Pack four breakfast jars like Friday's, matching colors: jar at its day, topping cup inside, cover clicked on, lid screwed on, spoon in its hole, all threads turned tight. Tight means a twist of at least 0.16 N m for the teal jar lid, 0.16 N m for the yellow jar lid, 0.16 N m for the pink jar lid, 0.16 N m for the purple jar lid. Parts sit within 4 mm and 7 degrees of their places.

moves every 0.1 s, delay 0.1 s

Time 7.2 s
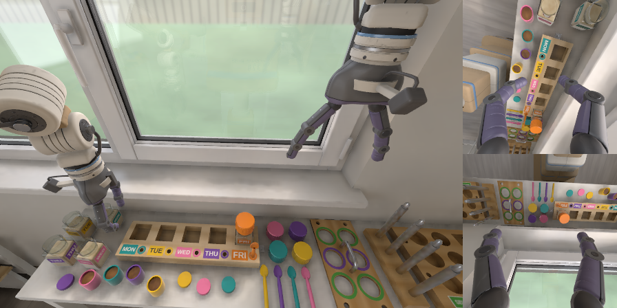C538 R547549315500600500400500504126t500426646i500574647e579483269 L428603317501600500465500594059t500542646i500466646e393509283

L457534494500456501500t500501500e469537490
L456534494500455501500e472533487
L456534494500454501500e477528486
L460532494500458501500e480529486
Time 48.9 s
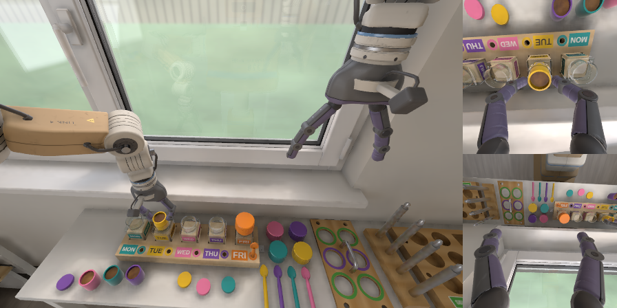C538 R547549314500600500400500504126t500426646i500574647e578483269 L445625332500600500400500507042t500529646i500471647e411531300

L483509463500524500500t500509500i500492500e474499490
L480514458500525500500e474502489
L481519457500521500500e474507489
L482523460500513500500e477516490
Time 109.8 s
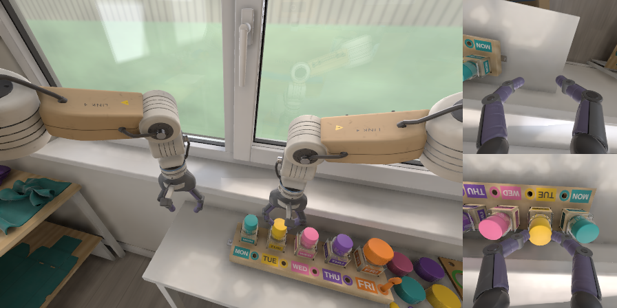C538 R537624326500600501403500524032t500476645i500525646e577531297 L467615332500600500400500503053t500535646i500465647e426526302

R500509498
R501508498
hold
hold
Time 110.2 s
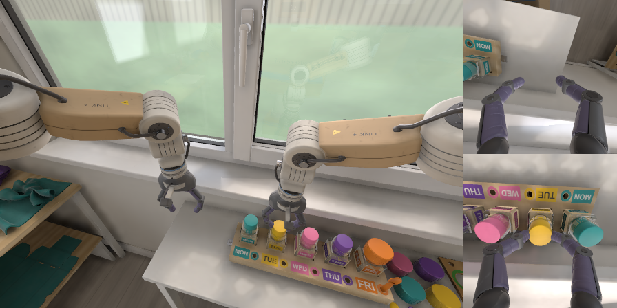C538 R537627326500600501403500524032t500476645i500525646e577532298 L467615332500600500400500503053t500535646i500465647e427526302

hold
R500500499t500516494i500475491
R501498499t500501500i500499500
R504490497t500498500i500502500
R510481495t500496500i500504500e508485497
R522472491t500489500i500509500
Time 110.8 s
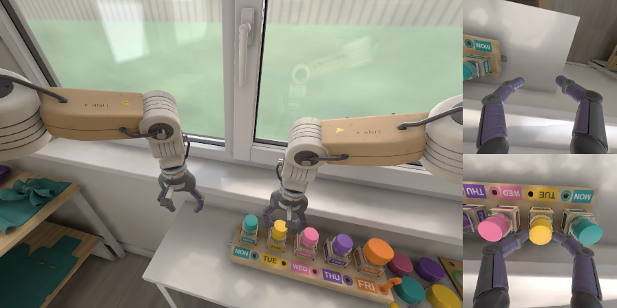C538 R538625326500600501403500524037t500474645i500527646e578531297 L467615332500600500400500503053t500535646i500465647e427526302

R535469487t500485501i500517500
R544475483500497500500t500488501i500513500
R549485482499494499500i500507500
R552495481499492500500
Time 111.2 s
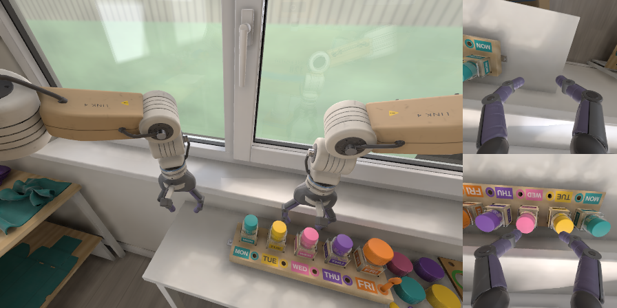C538 R553614321500600502402500521066t500459646i500542646e591523293 L467615332500600500400500503053t500535646i500465647e426526302

R552502481499490500500t500499500
R552506480499489500500e541500477
R551506481499488499500
R552506481500488499500
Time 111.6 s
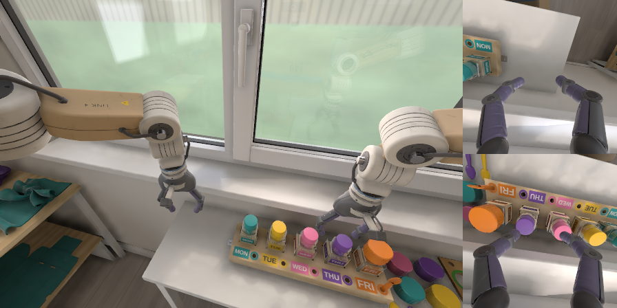C538 R574616314499600501400499507068t500458646i500542646e610522284 L467615332500600500400500503053t500535646i500465647e426526302

R552506481500489499500
R551506480499489499500
R552506480499488499500
R552506481500488500500
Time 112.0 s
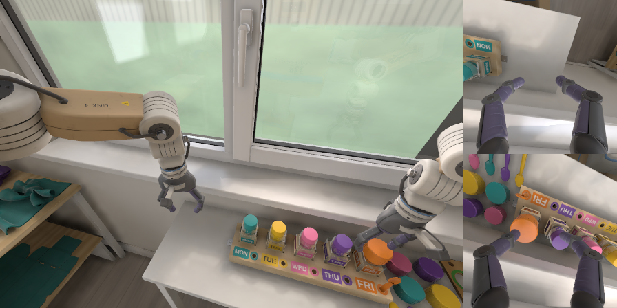C538 R596619307500600500400500491068t500458646i500542646e625524272 L467615333500600500400500503053t500535646i500465647e426526302

R551507481500489500500
R549510482500491499500
R547514482500492499500
R542520484500495499500e512519478
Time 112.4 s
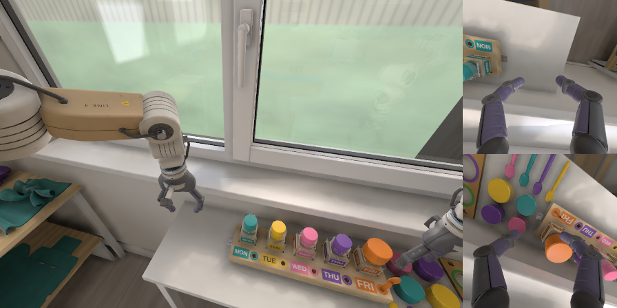C538 R616623300499600500403499477068t500458646i500542646e636530257 L466615333500600500400500503053t500535646i500465647e426526302

R540525485500497499500e508522484
R538528486e506521487
R536528487500499499500e504519490 Le503501501
R534528486e503516493
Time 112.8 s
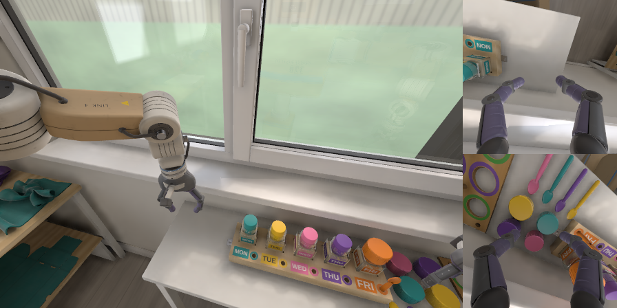C538 R633634294499600500404499473068t500458646i500542646e641538248 L466615333500600500400500503053t500535646i500465647e426526302

R532527487e500512496
R522521491e500511500
R510513496e499509503
R503507497
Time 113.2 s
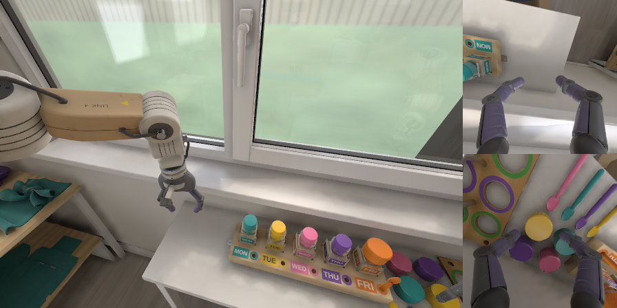C538 R645644290500600499404500473068t500458646i500542646e642543246 L466615333500600500400500503053t500535646i500465647e425526302

hold
hold
hold
hold
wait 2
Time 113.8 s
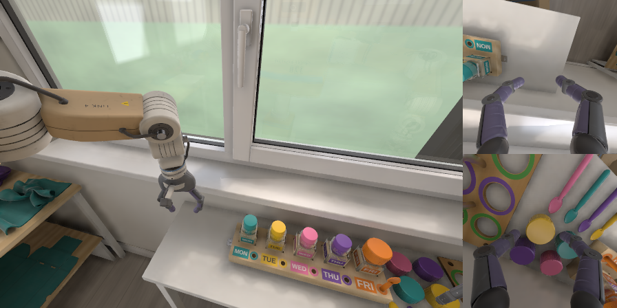C538 R645646290500600500404500473068t500458646i500542646e642545246 L466615333500600500400500503053t500535646i500465647e426526302

R497498500
hold
hold
hold
R498504499500497500500t500505500i500495500
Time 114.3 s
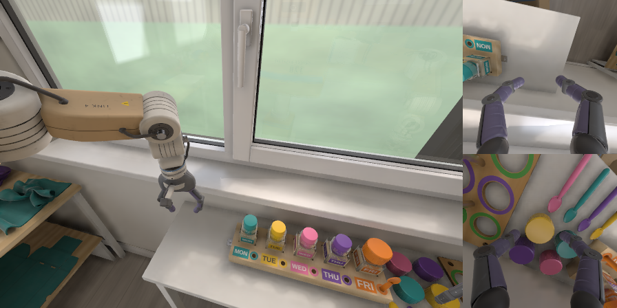C538 R645646291500600500404500473068t500458646i500542646e642545246 L466615333500600500400500503053t500535646i500465647e426526302

R498511500500495500500
R498513501500494500500t500505500i500495500
R498511501501494500500t500505500i500495500
R499505500t500505500i500495500
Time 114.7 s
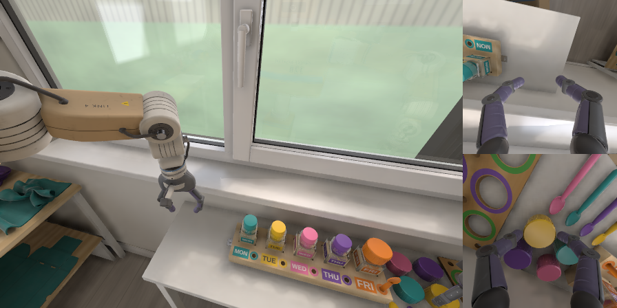C538 R644651291500600499406500466058t500463646i500537646e641546248 L466615333500600500400500503053t500535646i500465647e426526302

R499501499t500505500i500495500
Rt500502500i500497500
Rt500502499i500495499
Rt500503499i500494499
R499496500
R496485500t500504500
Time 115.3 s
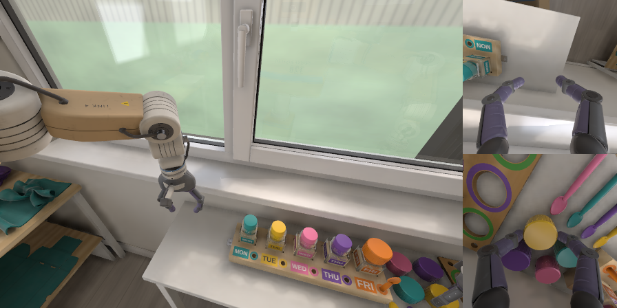C538 R644652291500600500407500464054t500465646i500535646e641547248 L466615333500600500400500503053t500535646i500465647e426526302

R493472501
R487457503
R482449505
R477445507499499500500
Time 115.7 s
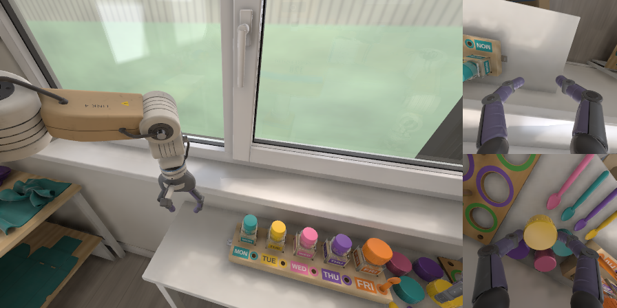C538 R642642292500600501407500464053t500465646i500535646e642544245 L466615333500600500400500503053t500535646i500465647e426526302

R473447508
R465455510499498500500e494481515
R457462513499498500500e491476523 Le503498500
R450472515499497500500e486472532
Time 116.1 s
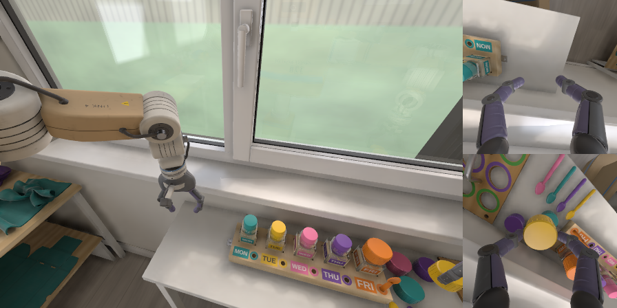C538 R631622296500600501407500463053t500465646i500535646e642538246 L466615333500600500400500503054t500535646i500465647e426526302

R447481516499496500500e482473536
R445488517500495501500
R444491518500495501500
R443492517500495501500
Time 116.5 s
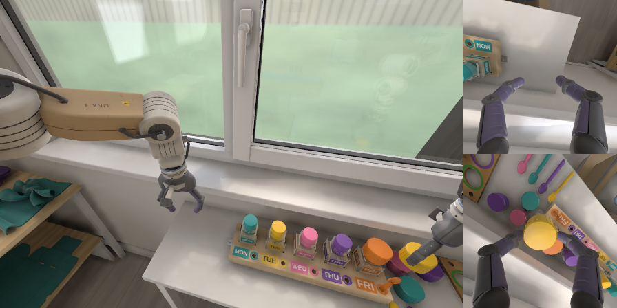C538 R611614302501600500409501458053t500465646i500535646e635528258 L466615333500600500400500503053t500535646i500465647e426526302

R443492517500495501500e464482541
R443492517500495501500e462481538
R445492518500495500500e460487536
R445492517500495501500e458493533
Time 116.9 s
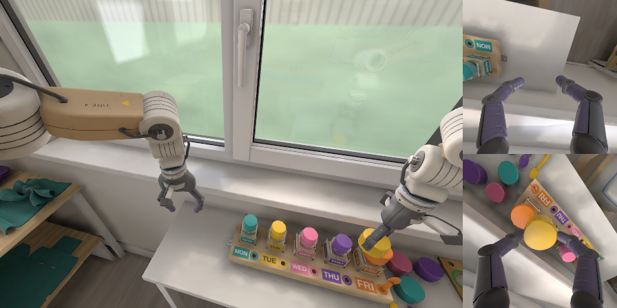C538 R588611310501600500412501452053t500465646i500535646e622521274 L467615333500600500400500503053t500535646i500465647e426526302

R444492518500495501500
R444492517500495501500
R443492517501495500500
R445495517501496500500
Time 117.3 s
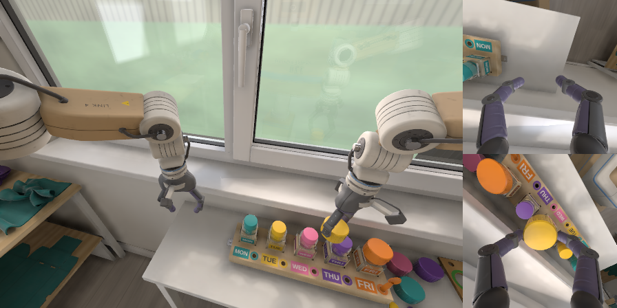C538 R566609317500600499416500446053t500465646i500535646e604518286 L467615333500600500400500503053t500535646i500465647e426525302

R447501516500497500500
R453511515500498501500
R461519512501498501500
R474520508
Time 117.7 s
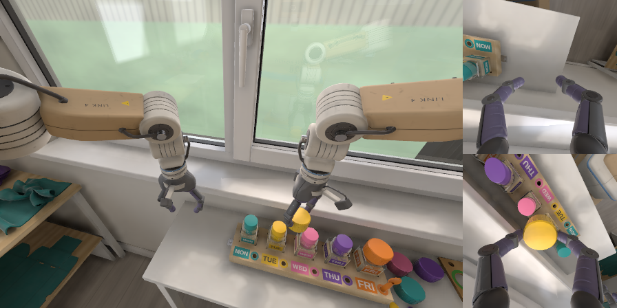C538 R545609324501600499419500442053t500465646i500535646e585520294 L467615332500600500400500503053t500535646i500465647e427525302

R488515503
R497508500
hold
R501499499
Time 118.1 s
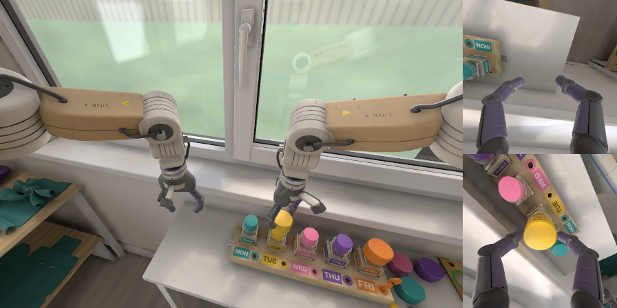C538 R537616326500600500419500441053t500465646i500535646e577525296 L467615332500600500400500503053t500535646i500465647e427525302

hold
hold
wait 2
R502499498
hold
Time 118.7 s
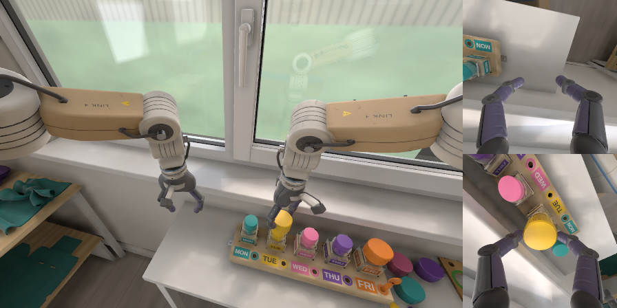C538 R537617326500600500419500441053t500465646i500535646e577525296 L467615332500600500400500503053t500535646i500465647e427525302

hold
hold
R500506499t500505499i500493500e496503501
R500513499501500501500t500509498i500487498e497508502
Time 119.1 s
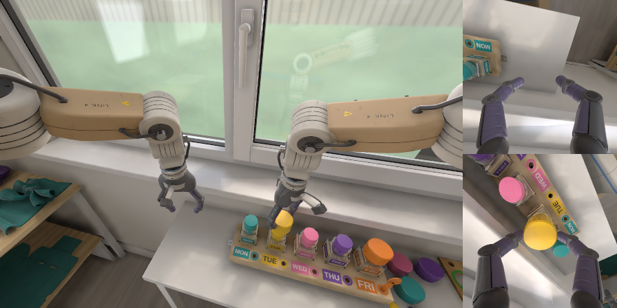C538 R538617326500600500419500441053t500465646i500535646e578525296 L467615332500600500400500503053t500535646i500465647e427525302

R500517499t500512497i500483497e500510502
R501515498
R501512498t500512497i500482496
R500508499
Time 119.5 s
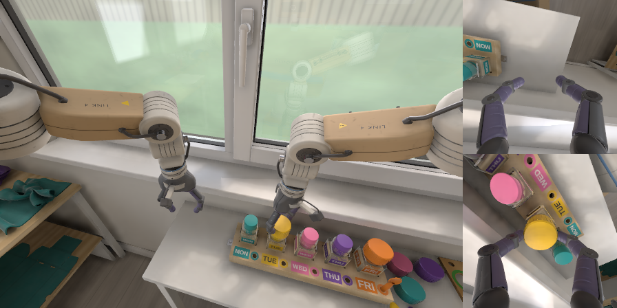C538 R538624326499600501419500441052t500467646i500535646e577528297 L467615332500600500400500503053t500535646i500465647e427525302

R500504499t500511498
hold
hold
R501500499501525500500
R501500499501549500500
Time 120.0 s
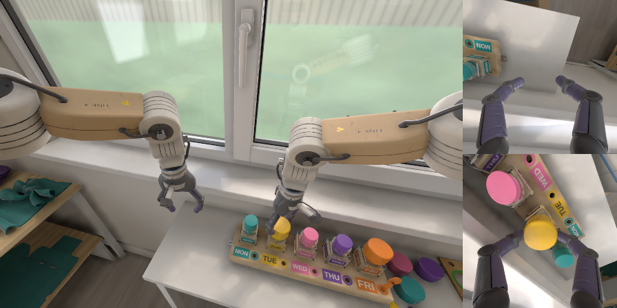C538 R538625327499600501419500441051t500467646i500535646e577530297 L467615333500600500400500503053t500535646i500465647e427525302

R501500499500562500500
R501501499500563500500e497508501
R501501499500564500500e494501500
R501500499500562499500e495500501
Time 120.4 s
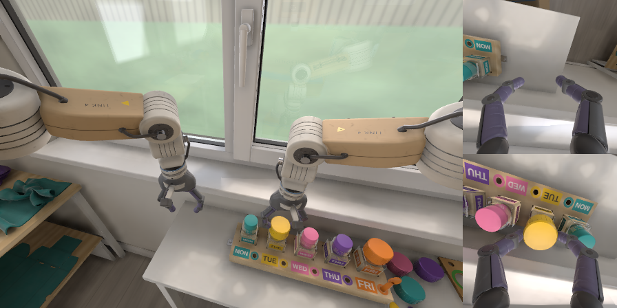C538 R538625326500600501401500513051t500467646i500535646e578534298 L467615333500600500400500503053t500535646i500465647e427525302

R501500498500563500500e495500500
R501501499501558500500
R501500499500538500500
R502500499500516500500
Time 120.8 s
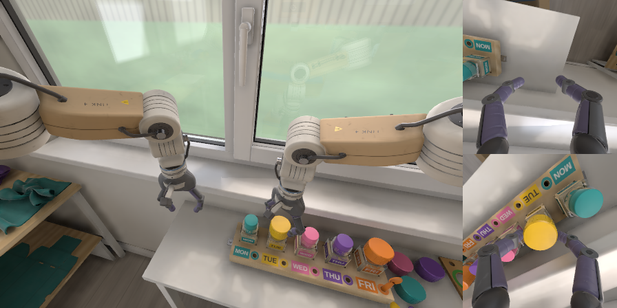C538 R538625326501600501444500583051t500466646i500534646e577533298 L467614332500600500400500503053t500535646i500465647e427525302

hold
hold
R501500499500499500500t500509498i500487498
Rt500503500i500495500
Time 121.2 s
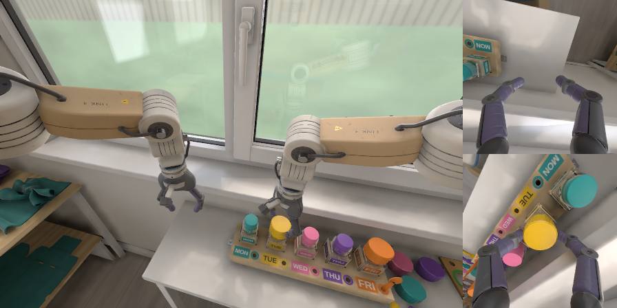C538 R538625326501600501457500590051t500466646i500534646e578534298 L467614333500600500400500503053t500535646i500465647e427525302

R501500498500500500500t500499500i500501500
R502499498500498500500t500497500i500503500
R502499498500478500500t500497500i500503500
R501498499500456500500i500502500
